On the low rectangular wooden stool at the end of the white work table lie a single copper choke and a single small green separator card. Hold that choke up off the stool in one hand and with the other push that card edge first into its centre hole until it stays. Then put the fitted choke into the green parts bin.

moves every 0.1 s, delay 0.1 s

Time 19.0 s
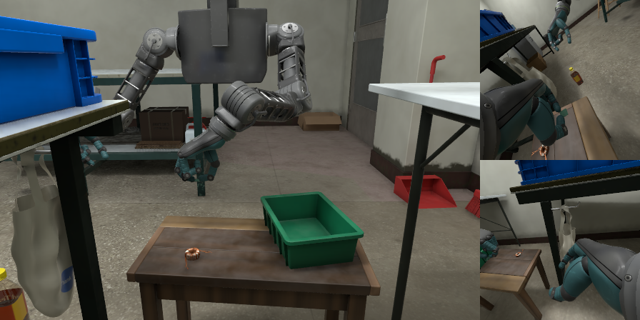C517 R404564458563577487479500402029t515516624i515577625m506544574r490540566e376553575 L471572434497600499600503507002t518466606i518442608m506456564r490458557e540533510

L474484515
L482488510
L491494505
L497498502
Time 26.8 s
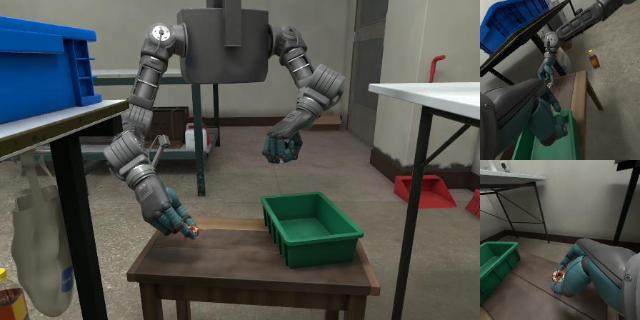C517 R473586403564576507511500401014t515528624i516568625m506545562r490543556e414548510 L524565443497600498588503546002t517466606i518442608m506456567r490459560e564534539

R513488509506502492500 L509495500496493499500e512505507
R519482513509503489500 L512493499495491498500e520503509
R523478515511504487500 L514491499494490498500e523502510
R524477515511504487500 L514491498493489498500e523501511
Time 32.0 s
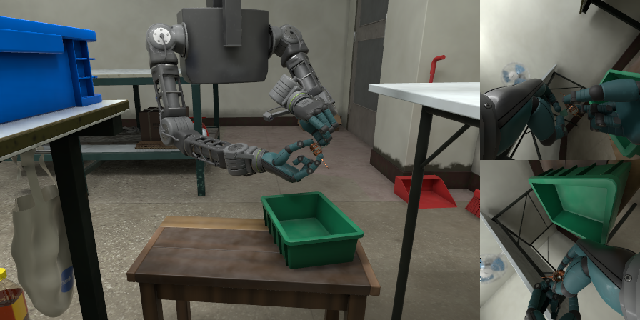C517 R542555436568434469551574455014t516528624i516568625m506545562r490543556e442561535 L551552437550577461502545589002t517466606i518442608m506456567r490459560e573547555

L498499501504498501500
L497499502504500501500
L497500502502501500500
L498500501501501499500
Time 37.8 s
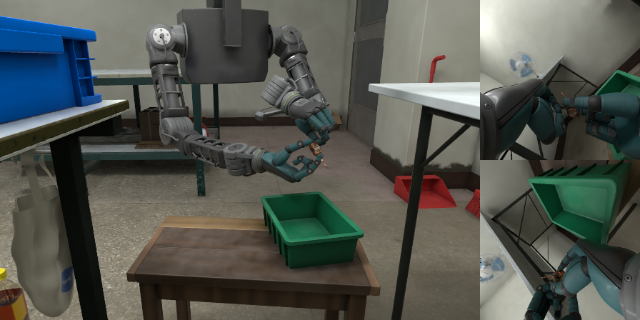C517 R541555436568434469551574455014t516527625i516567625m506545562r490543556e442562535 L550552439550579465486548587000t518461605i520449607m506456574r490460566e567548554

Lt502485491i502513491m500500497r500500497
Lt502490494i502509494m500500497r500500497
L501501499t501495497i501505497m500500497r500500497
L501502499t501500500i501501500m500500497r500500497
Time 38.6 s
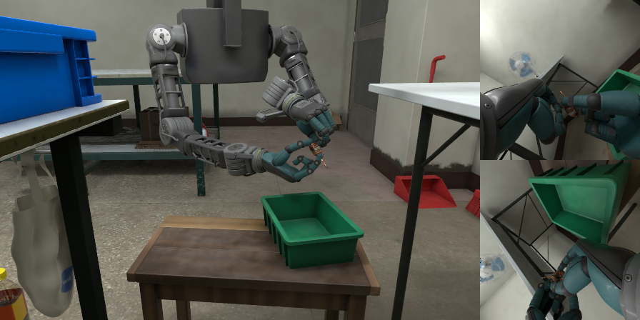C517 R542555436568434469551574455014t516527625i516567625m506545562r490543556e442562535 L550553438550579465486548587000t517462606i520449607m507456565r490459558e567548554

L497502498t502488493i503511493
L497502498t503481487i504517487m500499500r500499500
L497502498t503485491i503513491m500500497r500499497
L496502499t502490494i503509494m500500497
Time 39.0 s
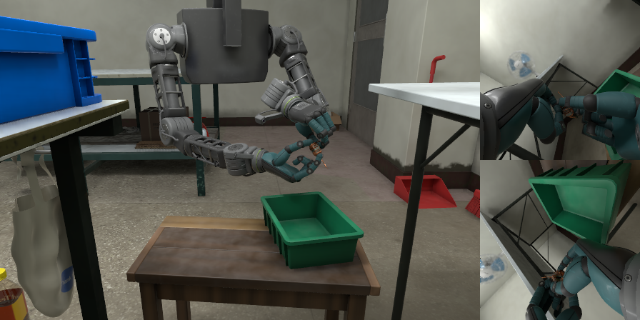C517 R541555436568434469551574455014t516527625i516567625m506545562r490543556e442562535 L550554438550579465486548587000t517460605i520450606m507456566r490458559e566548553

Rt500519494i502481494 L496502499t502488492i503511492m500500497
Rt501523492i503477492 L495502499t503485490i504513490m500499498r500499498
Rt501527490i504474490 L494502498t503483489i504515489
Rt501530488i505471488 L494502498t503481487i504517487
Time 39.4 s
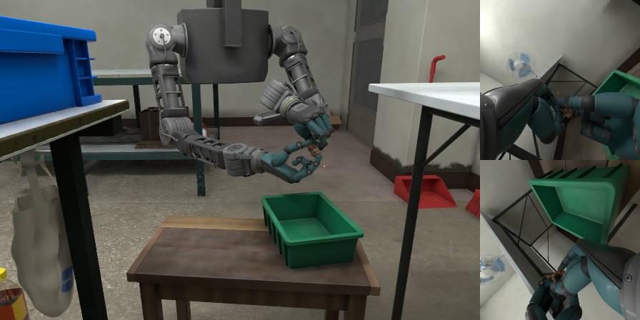C517 R541555436568434469550574455013t517528624i515567625m506545562r490543556e442562535 L548555437550579465486548587000t517460605i520450606m507455563r490457556e566548553

Rt501533486i506467485
Rt501536484i505464482 Lt504480487
hold
Ri505464483 L499500501
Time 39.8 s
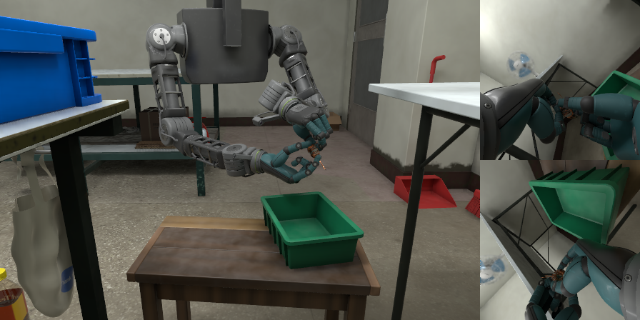C517 R541555436568434469550574455012t517529624i516567625m506545562r490543556e442562535 L548555437550579465486548587000t517459606i519450607m507455562r490457555e565548553

L503498502t504480486i504518486
L507496503
L511494504
Rt504533486i504467485 L515493505
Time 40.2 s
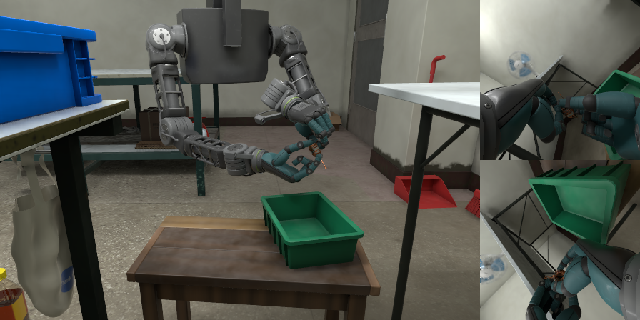C517 R541555436569434469551574455012t514529624i517567625m506545562r490543556e442562535 L550554438550579464486548587000t517459606i520450607m507455562r490457555e566548554

Rt505525491i503474490r500501499 L516492505
Rt504517495i501482494m500501499 L511494504
Rt504516496i500483495
L500500500
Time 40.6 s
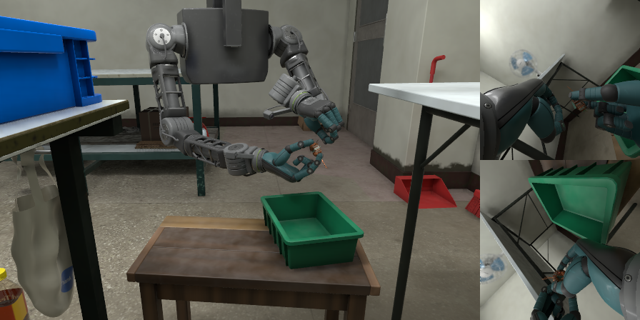C517 R542555436568434469551574455013t515528624i516567625m506545562r490544555e442562535 L555551440550579464486548587000t517459606i520450607m507455562r490457555e570548556

Rt503517495i502484495m500500501r500499500
Lt503484489i503514489m500499498r500499499
Lt502489492i502510492r500499498
R500500500499500501500 L502497501t501494496i501506496m500499497e508496499
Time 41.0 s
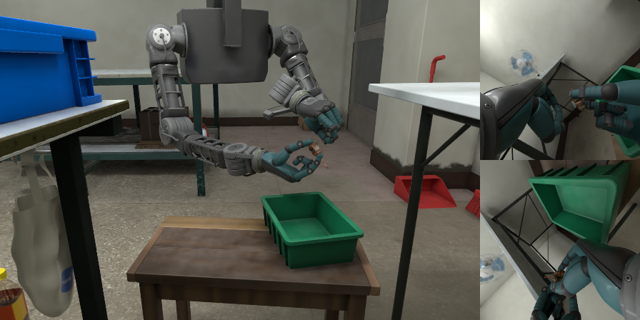C517 R541555436568434469551574455014t517528624i515567625m506546562r490543555e442562535 L555551440550579465486548587000t517459606i520450607m507454561r490456555e570548556

R499500499497500503500 L505491503t501499498i501501499r500499498e516491497
R499499498494499507500t500517495r500500501 L509482507t500501499i500499500m500501501r500500501e519490498
R499499497491499511500 L512473511500499501500m500502505r500501503e516492500
R497498497490499513500 L512473515501496504500m500502506r500502505
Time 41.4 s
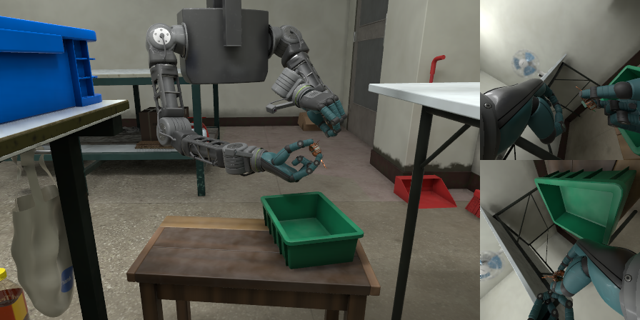C517 R541555436573437474546574451014t517528624i515567625m506546563r490543555e440561533 L558546442550579465486548587000t517461605i520449607m507454560r490456554e575546555

R497498497489498514500e473491475 L508480520501493507500m500501505
R496499497488498514500 L503489523502490509500t502492495i502508495m500500504r500501503
R496499497488498515500 L501495524502488511500t503484490i503514490m500500502
R498499498489498515500 L501497525502487512500t503482488i504515488m500499498r500499498
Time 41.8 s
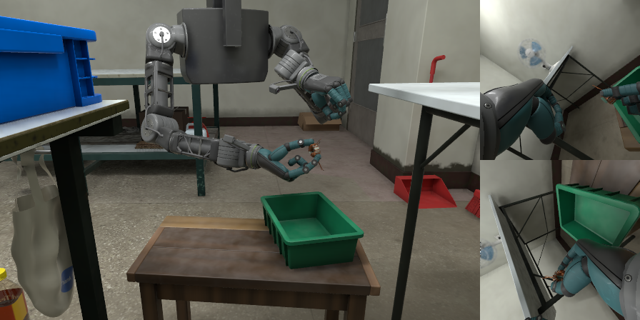C517 R541555435586450486532572439014t516528624i515567625m506546563r490543556e431558523 L561538451545585471471544585000t517460605i519450606m507456567r490458559e577545556

R498498497489498515500 L501497524502487511500t502487492i503510493m500500497
R499498498488498514500 L500498520502488509500t502492495i502507496m500500497
R498498498488498515500 L500498515502491507500t501497498i501502499m500500497r500499498
R498497498488498515500 L500499509501496504500t500501500i500498501r500499498
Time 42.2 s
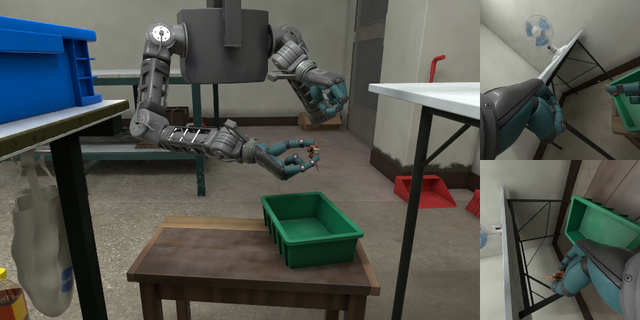C517 R540555435595469496519566427014t516528624i515567625m506546563r490543556e424554516 L561537461535592480450536579000t517460605i519450606m507456564r490457557e572548557

R498497497488499514500 Lm500499500r499500500
R499498497488499514500 Lm500500503r500501502
R499498498489498515500 Lt501497498i501503498m500501504r500502504
R499498498489498515500 Lt502489493i503510493m500501504
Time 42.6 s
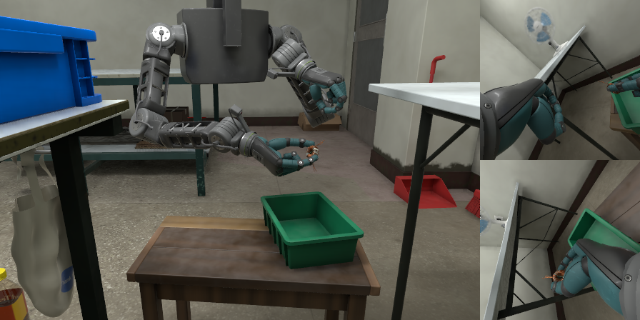C517 R540554434599490502507555417014t516528624i515567625m506546563r490543556e424553515 L561537462533592482447534578000t517461605i520448607m507455564r490457557e571549557

R499497498488498514500 Lt503482488i504516487m500500501r500500501
R499497498488499514500e497494492 Lt503486491i504513491m500500497r500499497
R499497498488499515500 Lt502490494i503509494m500500497r500499497
R499498499488498515500 Lt501495497i502505497m500500497
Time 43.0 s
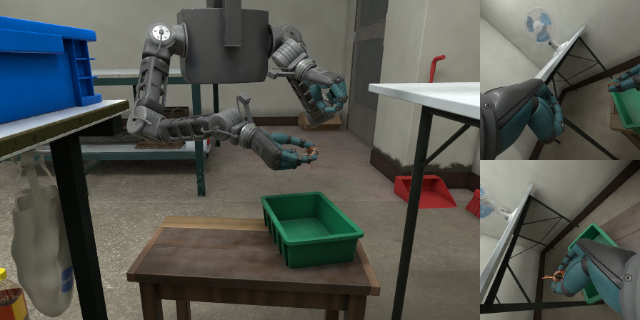C517 R539554433599512504499540408014t516528624i515567625m506546563r490543556e424551512 L561537462533592482448534578000t517460604i519449606m507456565r490458557e571549557

R500497499489498514500 Lt501499500i501501500m500500497r500499498
R500498499489498514500 Lt501501500i501500500m500499498r500499499
R500498499488498515500 Lm500500502r500500501
R499497499488498515500 Lm500500504r500501503
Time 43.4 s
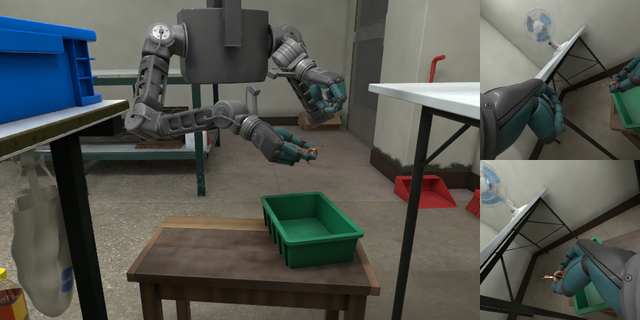C517 R539554433594534503495523403014t516528624i515567625m506546563r490543556e423549509 L561537462533592482448535578000t518461605i521449607m507455561r490457555e571549557

R500497499489498514500 Lt500496498i500503498m500501505r500502504
R500498498489498514500 Lt502488493i502510493
R500500498490496515500 Lt503482488i503516487m500500501r500500501
R499502497492494515500t500517495i503483495 Lt502485491i503513490m500500497r500499497
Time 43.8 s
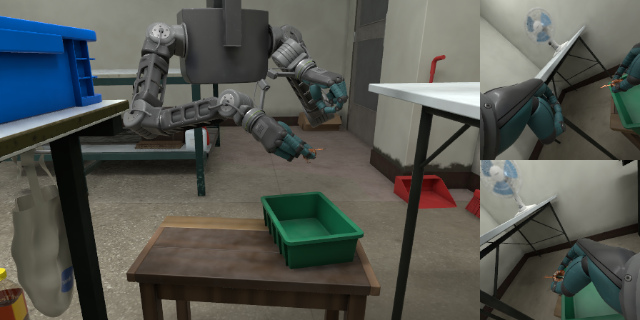C517 R539554432584554499495505400014t516528624i515567625m506546563r490543556e424546506 L560537462533592482448535578000t517460604i520450606m507456567r490459559e571549557

R498504495495492514500 Lt502491495i503508495r500499497
R497506493496490514500 Lt501496498i502504498m500500497
R497507493497489515500e498477480 Lt500501500i501499500m500500497r500499498
R498507493497488515500 Lt500502501i500498501m500499498
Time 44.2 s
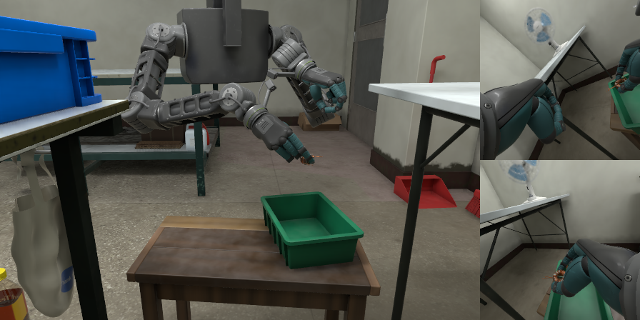C517 R537557430571570504509497400014t515528624i515567625m506546563r490543556e423540500 L560537462533592482448535578000t517459604i521449606m507456563r490457556e571549557

R497506493498488515500t501519494i502481494m500499500 Li499498501m500499501r500500501
R497507494498489515500t501518495i502483495 Lm499500504r500501503
R498507494497489514500t502519494i503481494 Lt501493496i501507495m499501505r500502504
R498507495497489514500t502517495i503483495 Lt503485490i503515489m500500503
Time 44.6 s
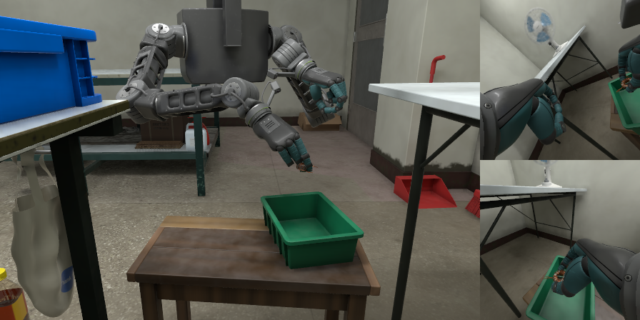C517 R535561428552584511526497404013t515528624i515567625m506545563r490543556e425531493 L561537462533592482448535578000t517461605i520447607m506456565r490458557e571549557

R498506494498489514500 Lt503482488i503517487m500499500r500499500
R499506495498491512500 Lt503487492i502512492m500500497r500499497
R500504496498493509500 Lt502491495i502508495m500500497
R499502498499496505500 Lt502496497i502504497m500500497r500499498
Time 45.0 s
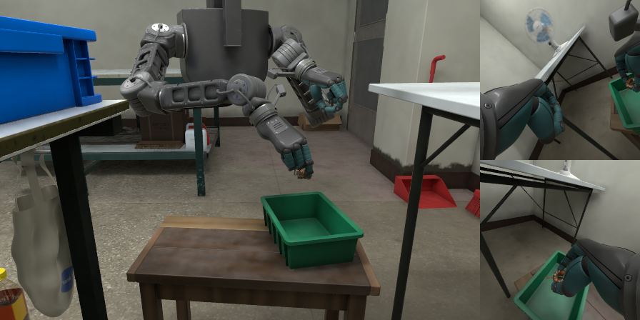C517 R534564426534593514541499409013t515528624i515567625m506545563r490543556e430525489 L561537462533592482448535578000t516459604i520450606m506456565r490457557e571549557

Lt501501500i501499500m500499497r500499498
Lt501502501i500498501m500499498r500499499
R500500500 Lt500502501m500500502r500501501
Lm500501504r500502503
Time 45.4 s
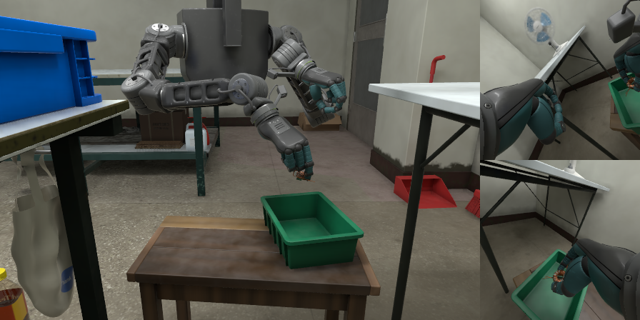C517 R534564425531594515543500410013t515528624i515567625m506545563r490543556e431523488 L560537462533592482448534578000t517461604i520448607m506455561r490456555e571549557

R502504498 Lt501492495i501507495m500501505r500502504
R504510495 Lt503484490i504514489m500500502
R507520492 Lt503482488i503516487m500500499r500499500
R510529489 Lt502487492i501511492m500500497r500499497
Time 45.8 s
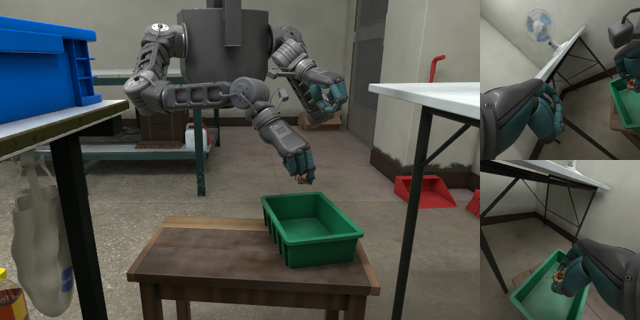C517 R535567424531594515543500410013t515528624i515567625m506545563r490543556e432524489 L560537462533592482448534578000t517459603i521449605m506456566r490459559e571549557

R509534490 Lt503492495i503508495m500500497
R505536494t502521493i503480493 Lt502497498i502504498m500500497r500499498
R501536497t502520494i503481494 Lt501502501i501499501m500499497r500499498
R500534499t502517495i502483495 Lt501503501i501498501m500499499r500499499
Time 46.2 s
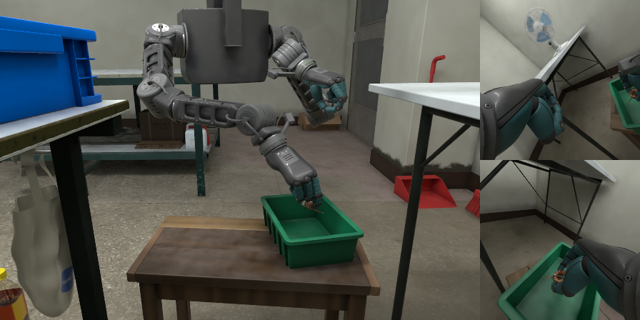C517 R538582420531594515543500410013t515528624i515567625m506545563r490543556e441526491 L561537462534592482448535578000t516459604i521449606m506456562r490457556e571549557

R500528500 Lm500500502r500501502
R500521500 Lt501498499i500502499m500501505r500501504
R500514499 Lt502489494i502510493r500501504
R500511499 Lt503481488i503517487m500500502r500500501
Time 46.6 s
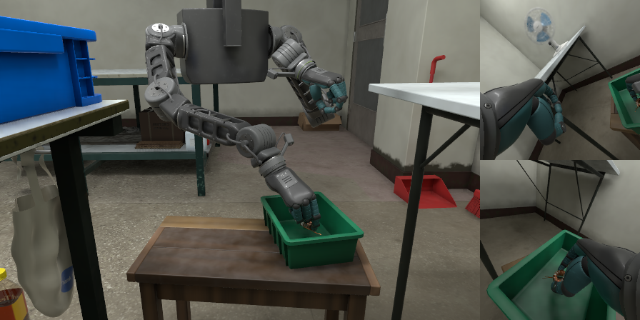C517 R538593420531594515543500410013t516528624i515567625m506545563r490543556e445529494 L561537462533592482448535578000t517461604i521449606m506456565r490458558e571549557

R500508500 Lt503484490i504514489m500499498r500499498
R500506500 Lt502489493i503510493m500500497
R500504500 Lt501494496i501506496m500500497r500499498
Lt501499499i502502499m500499497r500499498
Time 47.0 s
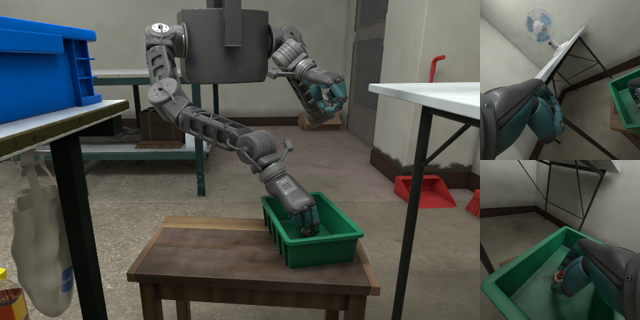C517 R538596420531594514542500409013t516528624i515567625m506545563r490543556e447530495 L560537462533592482448535578000t517459604i519449606m506455563r490457557e571549557

Rt501521493i503480493 Lt501503501i501498501m500499498r500499498
Rt502525491i504476491 Lt500503501m500500501r500501500
Rt502528489i505473489 Lt500502501m500501504r500502503
Rt501515496i503486496 Lt500496498i500503498m500501505r500502504
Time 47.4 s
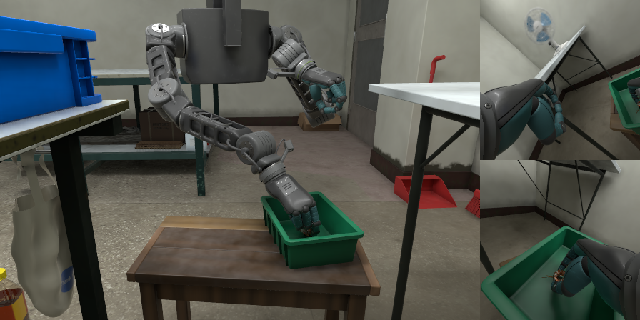C517 R538596420531594514542500409012t516528624i515566625m506545563r490543556e447530495 L561537462533592482448535578000t517462604i521447607m506455562r490457555e571549557

Rt500499500i500500501 Lt502488494i502511493
Rt500497500i499502500 Lt503481488i503517487m500500501r500500501
Rt500496500i499504500 Lt503484490i504515489m500499497r500499498
Rt500492500i500506500m500499503r500499502 Lt502489493i503511493m500500497
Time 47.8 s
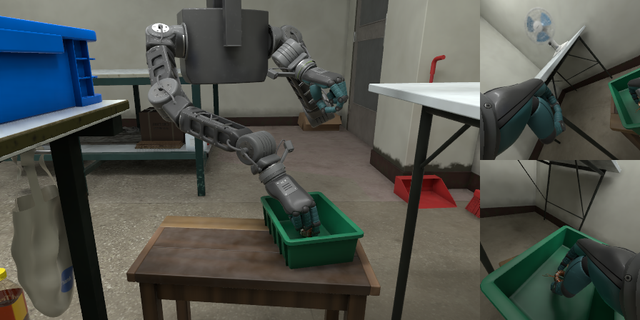C517 R538597420531594514542500409015t516526624i515568625m506545563r490543556e447530495 L561537462533592482448535578000t517459604i519449606m507456566r490458559e571549557

Rm500499507r500498506 Lt502493496i502507496m500500497r500499498
Rt499496500m500498507r501497507 Lt501498499i501502499m500499497r500499498
Rm500500506r500498506 Lt500502501i500498501m500499498r500499498
Rm500500505r500499504 Li501498501m500500501r500501500
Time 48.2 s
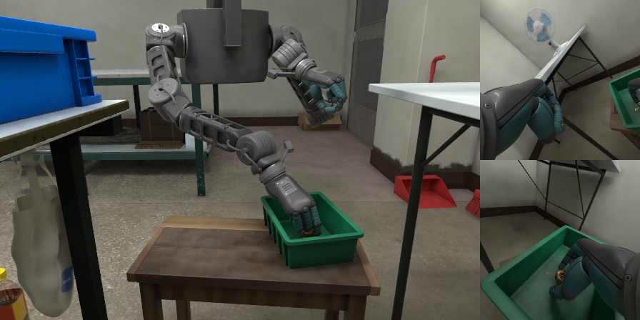C517 R538597420531594514542500409024t516520624i515574625m506543569r490540562e447530495 L561537462533592482448535578000t517460604i520449606m507455562r490457556e571549557

Rr500500503 Lm500501504r500501502
Lt501497498i501503498m500501505r500502504
Rm500500501 Lt502489493i502511492
R500498500 Lt503482488i503517487m500500501r500500501
